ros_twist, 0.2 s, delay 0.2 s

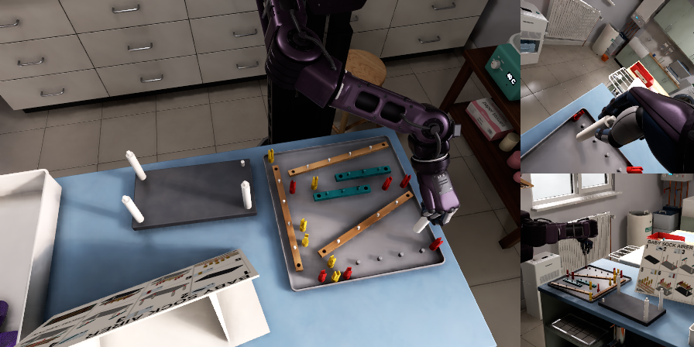R 610 74 131, 3 1 -100, 98 22 3, 10, tips 12 26 104, 20 50 106, 5 48 105, -9 36 47, -18 35 43. Base. Camera 879 -307 809, -53 7 -84, 17 99 -3

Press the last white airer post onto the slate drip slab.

twist: {linear: {x: 0.000, y: -0.002, z: 0.080}, angular: {x: 0.00, y: 0.00, z: 0.00}}
gripper: {position: 0.000}
thumb: {thumb_x: 0.000, thumb_y: 0.000, thumb_z: 0.000}
index: {index_x: 0.000, index_y: 0.000, index_z: 0.000}
middle: {middle_x: 0.000, middle_y: 0.000, middle_z: 0.000}
ring: {ring_x: 0.000, ring_y: 0.000, ring_z: 0.000}
little: {little_x: 0.000, little_y: 0.000, little_z: 0.000}
cmd_vel: {linear: {x: 0.000, y: 0.000}, angular: {z: 0.00}}
